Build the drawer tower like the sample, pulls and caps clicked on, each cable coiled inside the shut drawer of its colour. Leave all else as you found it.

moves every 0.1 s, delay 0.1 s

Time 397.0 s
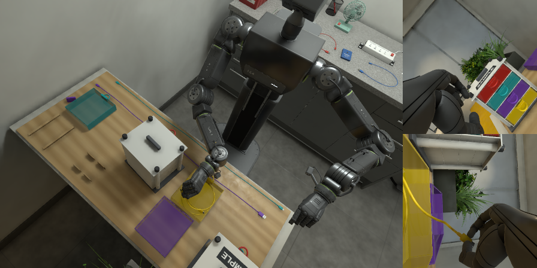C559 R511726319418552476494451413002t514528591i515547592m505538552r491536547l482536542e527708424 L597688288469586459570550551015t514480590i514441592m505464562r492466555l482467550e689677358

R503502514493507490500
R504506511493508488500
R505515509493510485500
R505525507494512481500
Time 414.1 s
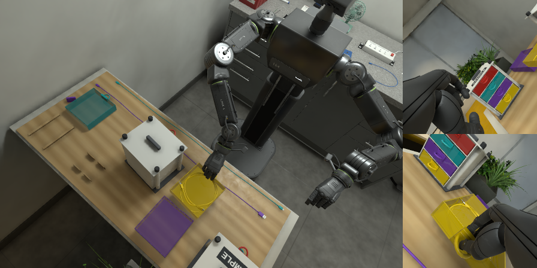C559 R541729338490598482454479413003t515533604i517550607m502547605r490544602l476543592e538661434 L614688303466586462575550544015t514480590i514441592m505464562r492466555l482467550e712677363

R502498504
R505498508500500500500t499533481r500495498
R510497514501501499500e496495503
R515497519e495491504
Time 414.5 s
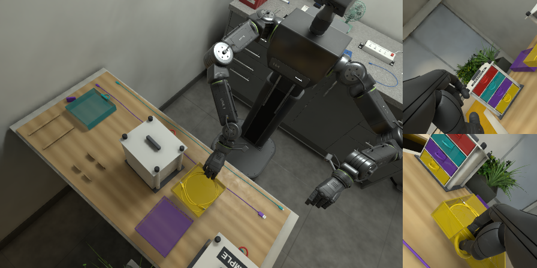C559 R542729339491598482454480413003t514533604i517550607m502547606r489544602l476543592e538661435 L614688303466586462575550544015t514480590i514441592m505464562r492466555l482467550e712677363

R521497526502502498500
R526497532503502497500t498533481m503489494r502494497
R530496538504502496500
R533496542504503496500e490492511
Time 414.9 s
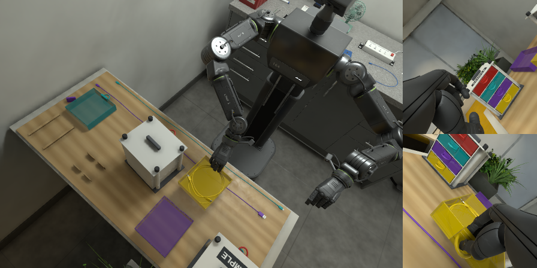C559 R550728348493599485452483414003t514533604i517550607m504547606r489544602l476543592e535658438 L614688303466586462575550544015t514480590i514441592m505464562r492466555l482467550e712677363

R533496543504503496500e492491510
R530496543504503496500e491492511
R522497543504502496500e489495514
R513498541503502496500e487495517
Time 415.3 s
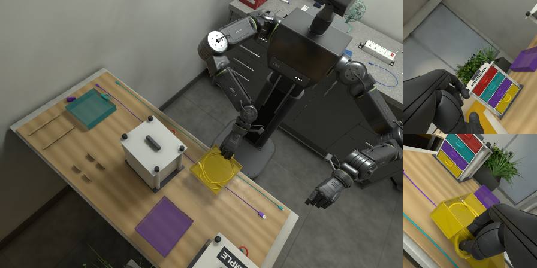C559 R561727363498599490448490415003t514532604i517549606m505547606r490545603l476543592e531655442 L614688303466586462575550544015t514480590i514441592m505464562r492466555l482467550e712677363

R500499540503501497500t497533481
R489500538502501498500
R478501537
R470502536e480498537
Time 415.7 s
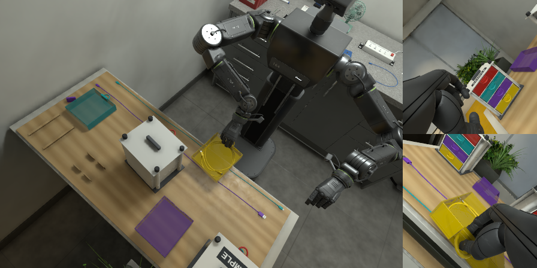C559 R561727376501600493447494416003t514532604i517549606m505547606r490545603l476543592e526654449 L614688303466586462575550544015t514480590i514441592m505464562r492466555l482467550e712677363

R465502535e481496540
R462502534e483497542
R462502534e484497545
R462503534e487499545
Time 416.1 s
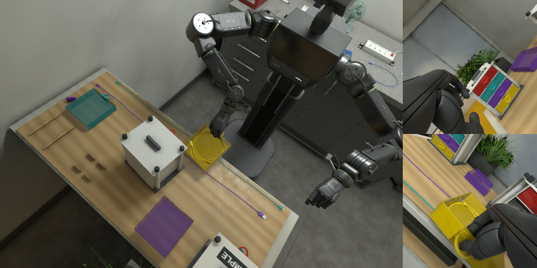C559 R546728390501600493447495416003t514532604i517549606m505547606r490545603l476543592e517652467 L614688303466586462575550544015t514480590i514441592m505464562r492466555l482467550e712677363

R464502532t496532482i498474486e490500543
R467502529e493501539
R473501524e495503534
R478501520e497507529
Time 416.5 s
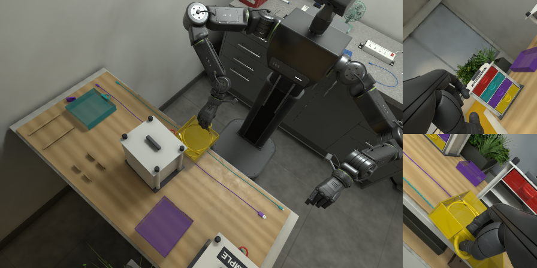C559 R536729399501600493447495416003t514532604i518549606m506547606r490545603l476543592e514652479 L614688303466586462575550544015t514480590i514441592m505464562r492466555l482467550e712677363

R485500514i497476487l501498499e498507522
R490500510e500505512
Re500502505
R498499503
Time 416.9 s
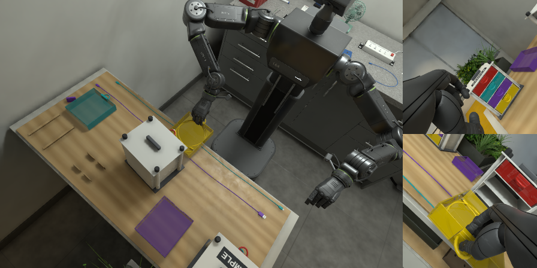C559 R530730403501600493447495416003t514532604i519549606m506547606r490545603l477542591e513654488 L614688303466586462575550544015t514480590i514441592m505464562r492466555l482467550e712677363

hold
Rm499488493l502499500
hold
hold
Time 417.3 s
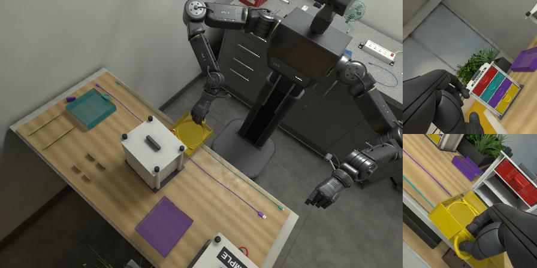C559 R530730403501600493447495416003t514531604i519548606m506547606r490545603l477542592e513654489 L614688303466586462575550544015t514480590i514441592m505464562r492466555l482467550e712677363

hold
R501499500
hold
hold
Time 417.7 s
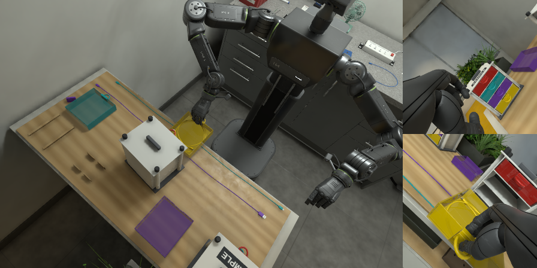C559 R530730403501600493446495416003t514531604i519548606m507547606r490545603l477542592e513654489 L614688303466586462575550544015t514480590i514441592m505464562r492466555l482467550e712677363

hold
R500499500500501500500
R499500500501502500500i497476488l502498499
R499500500502504500500
R498499499503506500500
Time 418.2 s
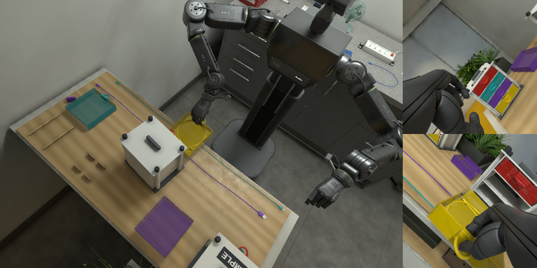C559 R530730403501600494445496416003t514531604i518548606m507547606r490545603l478542592e513654488 L614688303466586462575550544015t514480590i514441592m505464562r492466555l482467550e712677363

R498499498504507499500
R496499497504506499500
R496500497503505499500i497476487m497487492l502499499
R495500497
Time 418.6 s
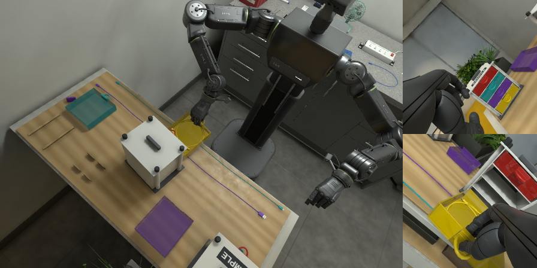C559 R529730402502600499439501421003t514531604i518548606m506547606r490545603l478542592e513654485 L614688303466586462575550544015t514480590i514441592m505464562r492466555l482467550e712677363

R497500497501502500500t497533482m499488493
R498499498m503491495l500501500
hold
hold
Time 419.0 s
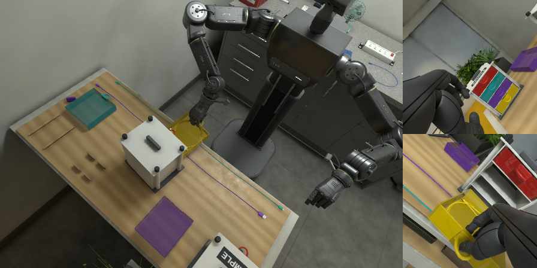C559 R527731401503600501437502422003t513531605i519548606m502547605r490545603l478543591e514653482 L614688303466586462575550544015t514480590i514441592m505464562r492466555l482467550e712677363

R500499501
hold
hold
R500499501m501489494l499499500
R500498500500501500500
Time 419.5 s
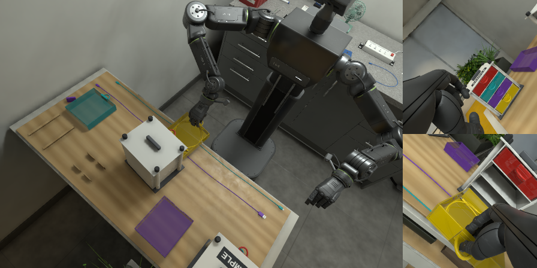C559 R527731401503600501437502422003t513531605i519548606m503547605r490545603l478543591e514653482 L614688303466586462575550544015t514480590i514441592m505464562r492466555l482467550e712677363

R499498498
R498498496499502499500
R497498495
R496498495
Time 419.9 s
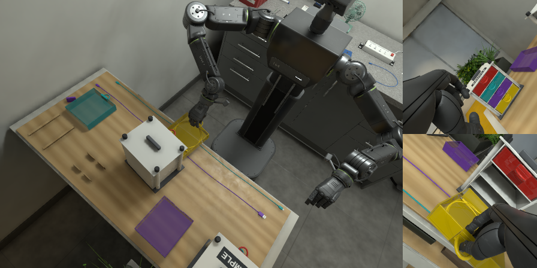C559 R527730399504600500436503423003t513531605i519548606m502547605r490545603l477543592e514653482 L614688303466586462575550544015t514480590i514441592m505464562r492466555l482467550e712677363

R497498497500501500500
R497499498
R498499499
hold
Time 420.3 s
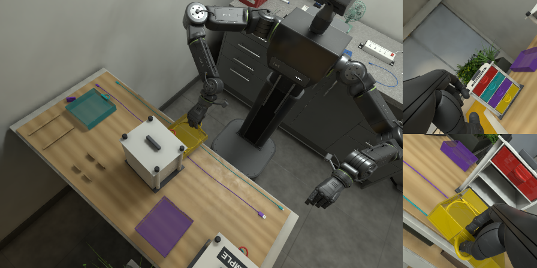C559 R525730398504600501435503424003t513531605i519548606m502547605r490545603l477543592e514653480 L614688303466586462575550544015t514480590i514441592m505464562r492466555l482467550e712677363

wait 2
R500499501
R500499500500499500500
R501499499500498500500
R501498499500497501500
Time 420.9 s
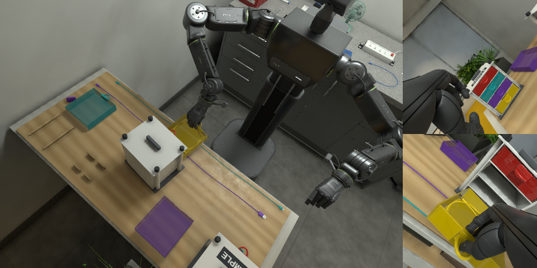C559 R525730397504600501435504424003t513531605i519548606m502547605r490545603l477543592e514653480 L614688303466586462575550544015t514480590i514441592m505464562r492466555l482467550e712677363

R500498499499496501500
R498499500499495501500
R496499501498494502500
R495500503497494503500
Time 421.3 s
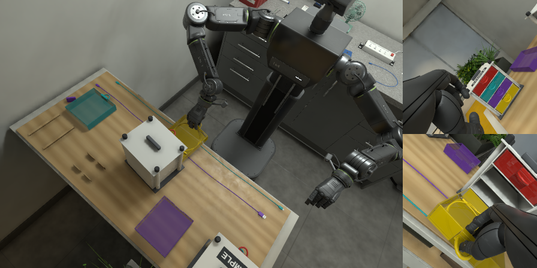C559 R525730397504600501439503421003t513531605i519548606m502547605r490545603l477543592e514653480 L614688303466586462575550544015t514480590i514441592m505464562r492466555l482467550e712677363

R495501503496494503500t499533482i497475487l499499500
R496502503495496504500r501493496l500499500
R498505503494497505500
R499507502493499506500
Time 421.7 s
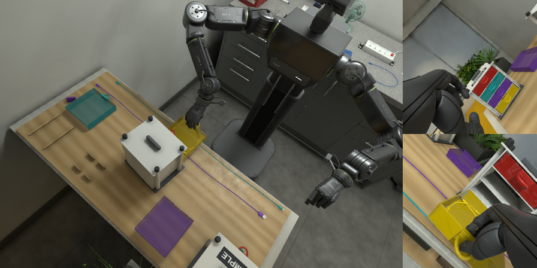C559 R523731397500600496444497417003t513531605i518548606m502547605r490545602l477542592e514655484 L614688303466586462575550544015t514480590i514441592m505464562r492466555l482467550e712677363

R499509501493500507500
R499510500493501507500e500513500
R498511499494501506500e500511498
R498510498494501505500
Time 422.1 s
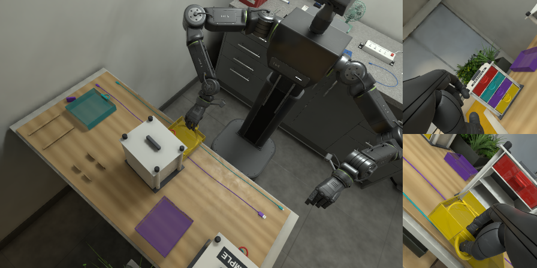C559 R522735397492599489445486418003t513531604i518548606m502547605r490545602l477543592e513660484 L614688303466586462575550544015t514480590i514441592m505464562r492466555l482467550e712677363

R496507497
R496505497497501503500
R496503497
R497502498498501502500
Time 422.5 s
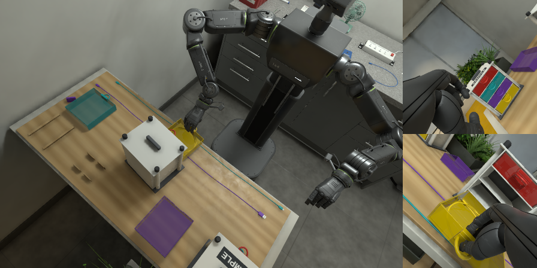C559 R521738396489598484445481419003t513531605i518548606m502547605r490545602l477542592e514662483 L614688303466586462575550544015t514480590i514441592m505464562r492466555l482467550e712678363

hold
hold
hold
R499500500
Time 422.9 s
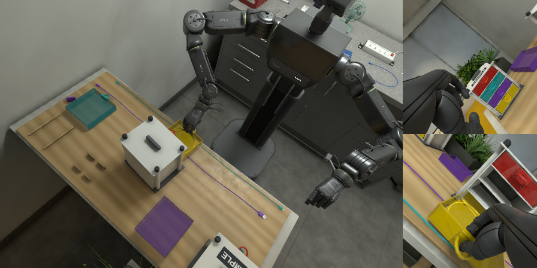C559 R520738395488598483445479419003t513531605i518548606m502547605r490545602l477542592e514663483 L614688303466586462575550544015t514480590i514441592m505464562r492466555l482467550e712678363

R497500498i498474486r500494497l501498499
R494501494
R490501491
R486501486
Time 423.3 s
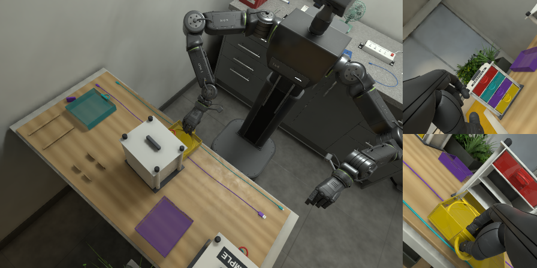C559 R519739393488598483445479419003t513531605i518548606m502547605r489545602l477542591e514663481 L614688303466586462575550544015t514480590i514441592m505464562r492466555l482467550e712678363

R482501483e502497485
R480500480
R479499479
R481499481
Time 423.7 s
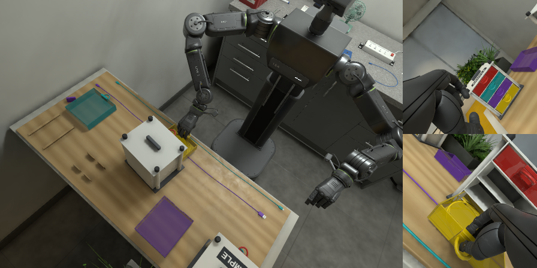C559 R512740387488598483445479419003t513531605i518548606m502547605r489545602l477542591e515663476 L614688303466586462575550544015t514480590i514441592m505464562r492466555l482467550e712677363

R483498484m502488493l500499500
R488498489
R493499493500500500500t499526488i499480490m502491495r501495498
Rt499509497i500493498m501497499r500498499l500500499
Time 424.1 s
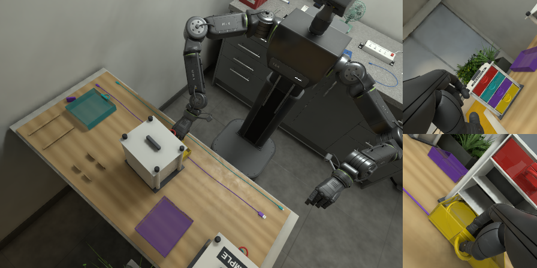C559 R507740381488598483444479419003t513531605i518548606m502547605r489545602l477542592e516663472 L614688303466586462575550544015t514480590i514441592m505464562r492466555l482467550e712677363

Rt500499500i500501500m499500500r500501500l500501500
Rt500499500i501501500m499501500r500502500l500502500
Rt499499500i500502500m499502500r500502500l500502500
Rt499498500i500502500m500502500r500503500l500503500
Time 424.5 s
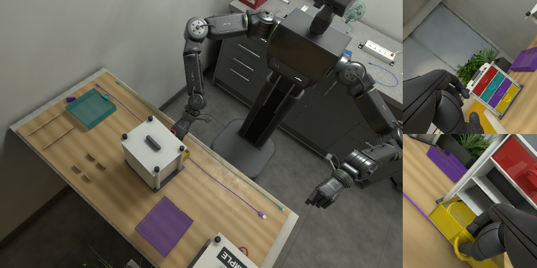C559 R506739380488598484445480419007t513529605i518550606m502548606r489546602l477543591e516663471 L614688303466586462575550544015t514480590i514441592m505464562r492466555l482467550e712677363

Rt499495499i500505499m500505499r500507500l500505500
Rt499495499i500504499m501505499l500511500
Rt500495500i500502500r501505500
Ri500500499r501502500l500507500
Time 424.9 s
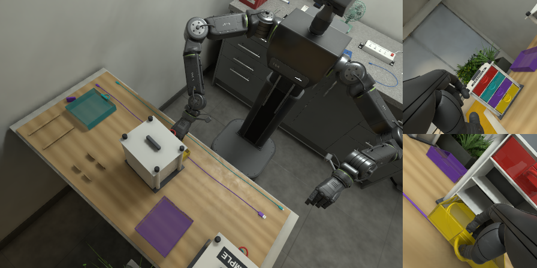C559 R506739380488598484445479419014t513526604i518554606m502552605r489552602l477549591e516663471 L614688303466586462575550544015t514480590i514441592m505464562r492466555l482467550e712677363

Rt500498500
R500496501
R501493502t500499500
R503488504498501501500i500500501
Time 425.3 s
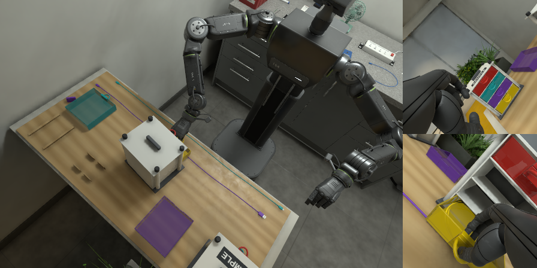C559 R506739380488598484445479419018t513523604i518554605m503554605r490554602l477556591e516663471 L614688303466586462575550544015t514480590i514441592m505464562r492466555l482467550e712677363

R506486507497502502500t500501501
R510488513493504505500t500502500
R516493519490505507500t500502500e497508519
R521499526487507510500
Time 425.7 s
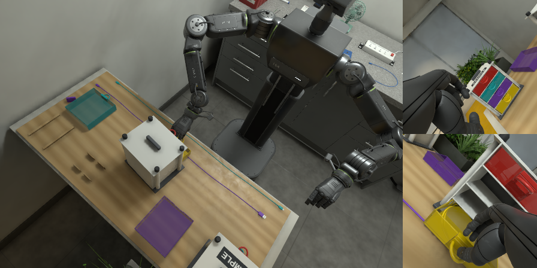C559 R508735382485597480443475421018t513524605i518554606m503554605r490554602l477556591e515662475 L614688303466586462575550544015t514480590i514441592m505464562r492466555l482467550e712677363

R525503528486508511500
R523505525487508510500
R518504520489507508500
R512503513493504505500
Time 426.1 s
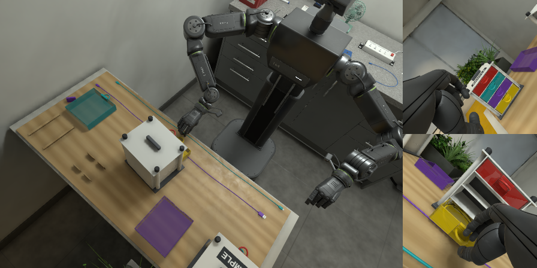C559 R515735390471590468441457432016t513525604i518554606m503554605r490554602l477556591e515669482 L614688303466586462575550544015t514480590i514441592m505464562r492466555l482467550e712677363

R507502507496502503500
hold
hold
hold
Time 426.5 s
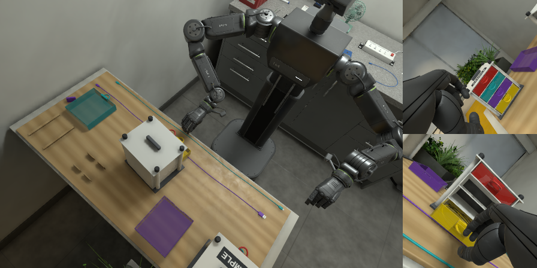C559 R518736393466586463441450437016t513525604i518554606m503554605r490554602l477556591e515673483 L614688303466586462575550544015t514480590i514441592m505464562r492466555l482467550e712677363

R500502501
R500506501
R498511500
R496515497e502505491
R493516493
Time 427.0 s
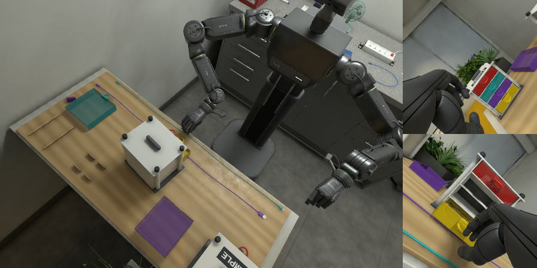C559 R517739393465586463441450437016t513525604i518554606m503554605r490554602l477556591e516675482 L614688303466586462575550544015t514480590i514441592m505464562r492466555l482467550e712677363

R488514488
R484509484
R480504481
R479500480m501500501
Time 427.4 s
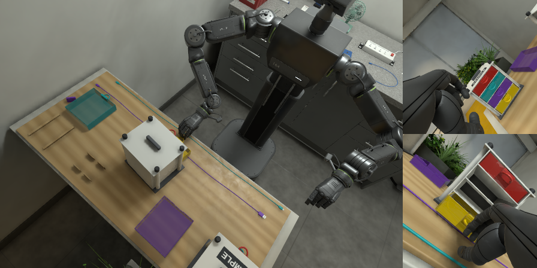C559 R514743389465586463441450437016t513525604i518554606m503554605r490554602l477556591e517676478 L614688303466586462575550544015t514480590i514441592m505464562r492466555l482467550e712677363

R480499480e503498484
R482499483
R485499486
R490499490
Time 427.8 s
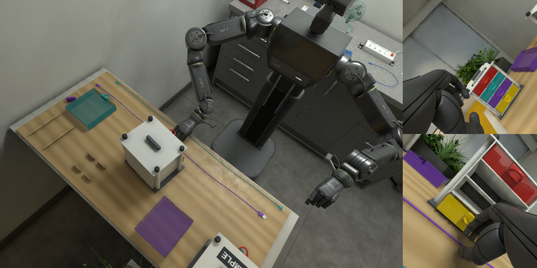C559 R507744382465586463441450437016t513525604i518554606m504554605r490554602l477556591e518676473 L614688303466586462575550544015t514480590i514441592m505464562r492466555l482467550e712677363

R493499494
R496500496
hold
hold
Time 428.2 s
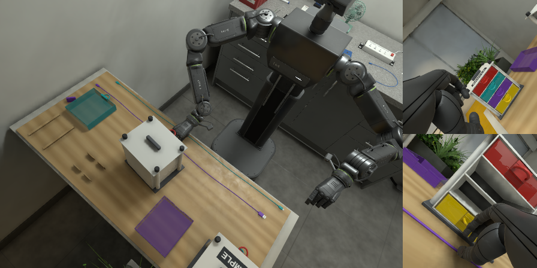C559 R504743379465586463441450437015t513525604i518553606m504552605r490554602l477556591e518676472 L614688303466586462575550544015t514480590i514441592m505464562r492466555l482467550e712677363

R499500499i500501500m499503501
hold
Ri500502500m499504501
Rm500505501
Rm500506501
R500500502i500503500
R503499505m500507502
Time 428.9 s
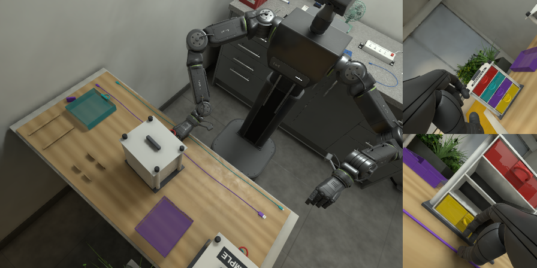C559 R504743378465586463441449437014t513525604i518552605m503551604r490554602l477556591e518676471 L614688303466586462575550544015t514480590i514441592m505464562r492466555l482467550e712677363

R508494510m500507502
R513488515i500501501
R518476519i500499500m500498500e493484515
R519464520t500499500i500500501m500498499r500501500l500502500
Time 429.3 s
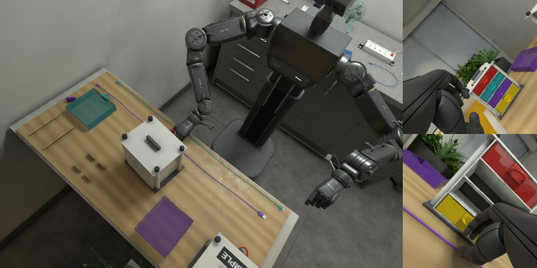C559 R506742381465586463441450437019t513525604i517555605m503558606r490554602l477556591e517675474 L614688303466586462575550544015t514480590i514441592m505464562r492466555l482467550e712677363

R516451517i501500500m500498499
R512441513i500501500e493470519
R507433508e494465518
R503428505e495462517
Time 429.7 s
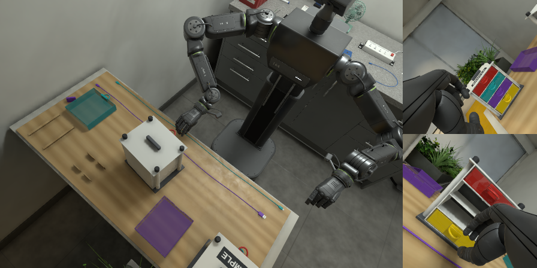C559 R512727387465586463441449437018t513524604i518555606m503556605r489555602l477557591e514667481 L614688303466586462575550544015t514480590i514441592m505464562r492466555l482467550e712677363

R501430503
R501437502
R501453501
R500467501
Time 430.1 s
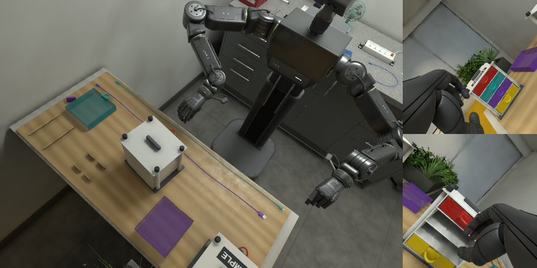C559 R512703388466586463441450437019t512524604i518556605m503556605r489555602l477557591e513655487 L614688303466586462575550544015t514480590i514441592m505464562r492466555l482467550e712677363

R500482501
hold
hold
hold
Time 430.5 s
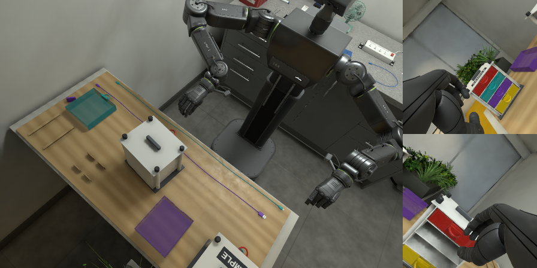C559 R512694388466586463441450437019t512524604i518556605m503556605r489555602l477557591e513652488 L614688303466586462575550544015t514480590i514441592m505464562r492466555l482467550e712677363

B500499500
B504492500
B509478501
B515464502
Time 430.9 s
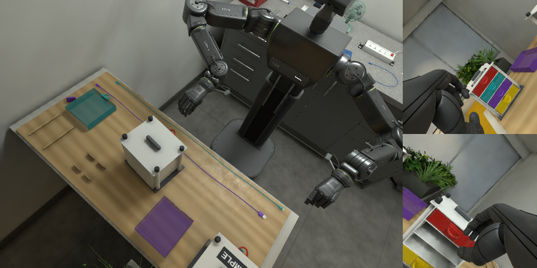C559 R510693388465586463441449437019t512524604i518556605m503556605r489555602l477557591e509652489 L612688303465586462574550544015t514480590i514441592m505464562r492466555l482467550e707677364

B519455502
B520453502
B518456502
B515465501
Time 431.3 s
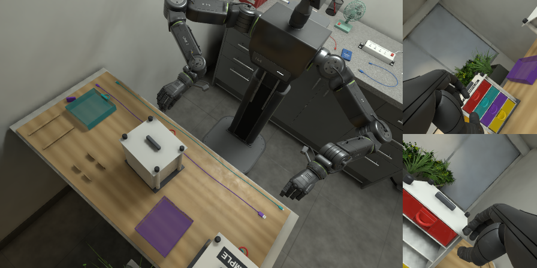C559 R489695394466587463441450437019t512524604i518556605m503556605r489555602l477557591e493652493 L591688309466586461575549545015t514480590i514441592m505464562r492466555l482467550e692678369

B509479501
hold
hold
hold
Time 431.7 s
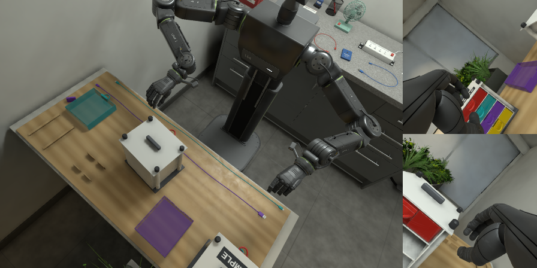C559 R483694395466586463441450437019t512524604i517556605m503556605r489555602l477557591e483651495 L585688311466586461574550545015t514480590i514441592m505464562r492466555l482467550e683677372

hold
hold
hold
hold
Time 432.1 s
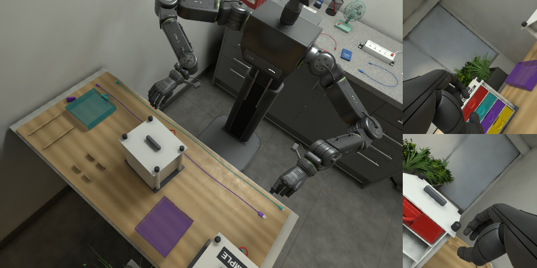C559 R483694395466586463441450437019t512524604i517556605m503556605r489555602l477557591e483652495 L585688311466586461574550545015t514480590i514441592m505464562r492466555l482467550e683677372

hold
hold
hold
hold
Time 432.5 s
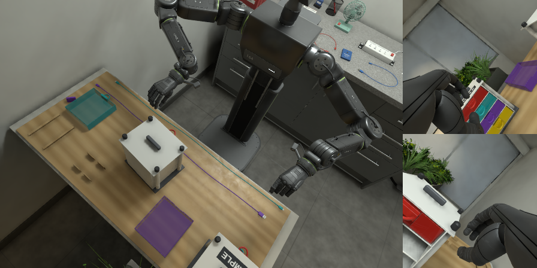C559 R483694395466586463441450437019t512524604i518556605m503556605r489555602l477557591e483652495 L586688311466586461574550545015t514480590i514441592m505464562r492466555l482467550e683677372

hold
R495502505501500499500
R488506509502499498500
R476512516503499497500
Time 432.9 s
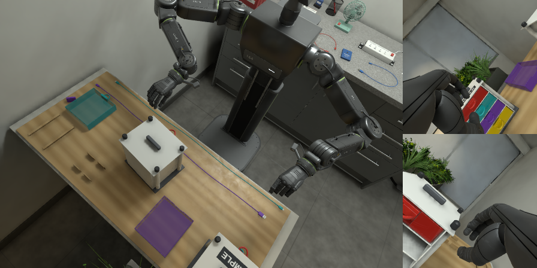C559 R482695395466587464441450436019t512524604i517556605m503556605r489555602l477557591e483652496 L585688311466586461574550545015t514480590i514441592m505464562r492466555l482467550e683677372

R464518523505498495500
R452523529507498494500e502502531
R445527534508497493500
R442529536509497492500
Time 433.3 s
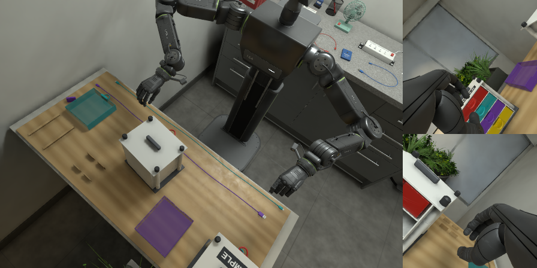C559 R469702403473591469440459432019t512524604i517556605m503556605r489555602l477557591e483653505 L585688311466586461574550545015t514480590i514441592m505464562r492466555l482467550e683677372

R441529537509497492500
R441530537509497492500e502498511
R441530536509497492500e500497500
R441530536510497493500e499500494
